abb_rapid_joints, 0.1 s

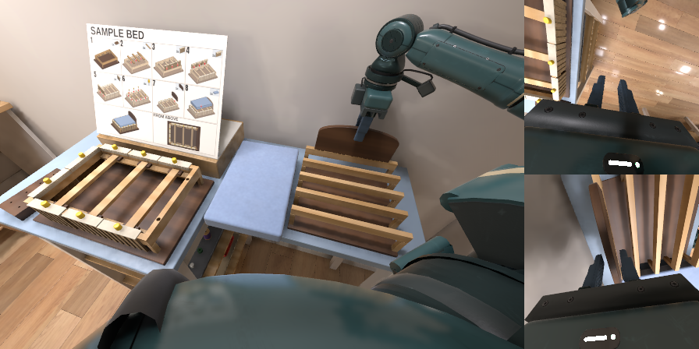R joints 83 81 -74 103 91 -99 -27, 401 -440 155, 0 0 -100, -76 65 0, 30. L joints 81 73 -58 129 103 -110 -71, 325 296 207, 0 0 -100, -79 62 0, 24. Torso joints 360. Base. Head -24 47. Camera 102 -33 467, 62 -28 -73, -41 -91 0
T_ROB_R: MoveAbsJ [83.4,80.7,-73.9,102.6,91.2,-99.5,-27.3], vmax, fine, tool0;
T_ROB_R: g_MoveTo 29.6;
T_ROB_L: MoveAbsJ [81.4,73.2,-58.2,128.8,103.2,-109.9,-70.8], vmax, fine, tool0;
T_ROB_L: g_MoveTo 24.4;
Set_torso [360.0];
Set_base [0.0,0.0,0.0];
Set_head [-24.2,47.1];

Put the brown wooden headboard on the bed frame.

T_ROB_R: g_MoveTo 0.0;
Set_base [0.0,0.2,0.0];
Set_head [-24.1,47.1];
